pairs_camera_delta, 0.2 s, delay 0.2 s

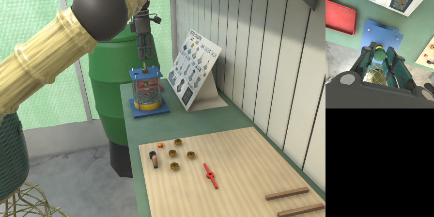R -74 -229 1080, 7 88 48, 23 45 -86, 27. Base. Camera 555, -6 -88 -47

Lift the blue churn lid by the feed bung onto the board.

position x=-40 y=+35 z=+7 rotation rx=-0.1 ry=-0.1 rz=+0.2 grip=-26 | base forward=+0 left=+0 turn_left=+0.0
